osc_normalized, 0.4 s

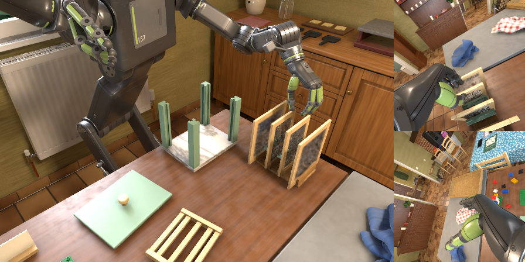R 462 -431 594, 96 14 -22, 3 -90 -44, 96, tips 15 -12 123, 21 106 124, 4 106 125, -13 107 122, -28 104 102. L 611 49 234, 3 -22 -97, -98 21 -8, 23, tips 15 -28 124, 21 -66 125, 4 -66 125, -12 -67 122, -28 -69 109. Base. Camera 781 -734 720, -45 66 -60, 83 56 -1

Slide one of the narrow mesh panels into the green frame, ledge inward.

[0.000, 0.000, 0.000, 0.000, 0.000, 0.000, -1.00, 0.000, 0.000, 0.000, 0.000, 0.000, 0.000, 0.000, 0.000, 0.000, 0.000, 0.000, 0.000, 0.000, 0.000, 0.000, 0.031, -0.004, -0.083, 0.042, -0.011, -0.011, 0.50, 0.000, 0.000, 0.000, 0.000, 0.000, 0.000, 0.000, 0.000, 0.000, 0.000, 0.000, 0.000, 0.000, 0.000, 0.000, 0.000, 0.000, 0.000]
